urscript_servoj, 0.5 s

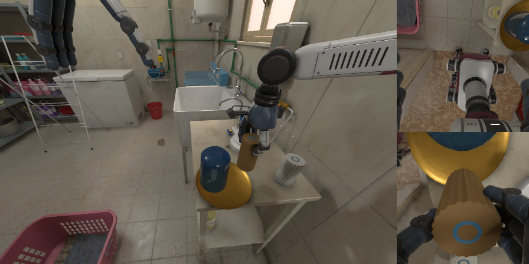R joints 150 42 56 109 -62 -79 56, 543 -210 993, 1 -1 -100, 100 -2 1, 51, tips 0 -32 144, 23 30 146, 0 37 147, -23 28 146. L joints 163 24 70 76 -43 -107 141, 522 137 1248, 0 0 -100, 0 -100 0, 126, tips 0 76 145, 23 -74 147, 0 -74 147, -23 -74 147. Torso joints 123. Camera 235 -8 1276, 81 -7 -58, -9 -100 0
servoj([2.6126, 0.7244, 0.9828, 1.8953, -1.0845, -1.3734, 0.9752]) # right
rq_move(152) # right
set_thumb([0.000, -0.032, 0.144]) # right
set_index([0.023, 0.030, 0.146]) # right
set_middle([0.000, 0.037, 0.147]) # right
set_ring([-0.023, 0.028, 0.146]) # right
servoj([2.8376, 0.4115, 1.2259, 1.3213, -0.7431, -1.8762, 2.4537]) # left
rq_move(0) # left
set_thumb([0.000, 0.076, 0.145]) # left
set_index([0.023, -0.074, 0.147]) # left
set_middle([0.000, -0.074, 0.147]) # left
set_ring([-0.023, -0.074, 0.147]) # left
set_torso([0.123])

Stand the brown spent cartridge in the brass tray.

servoj([2.5400, 0.6971, 0.9261, 1.9975, -1.1702, -1.2294, 1.0796]) # right
rq_move(182) # right
set_thumb([0.000, -0.010, 0.137]) # right
set_index([0.023, 0.019, 0.144]) # right
set_middle([0.000, 0.016, 0.143]) # right
set_ring([-0.023, 0.020, 0.144]) # right
servoj([2.8367, 0.4115, 1.2256, 1.3221, -0.7435, -1.8752, 2.4537]) # left
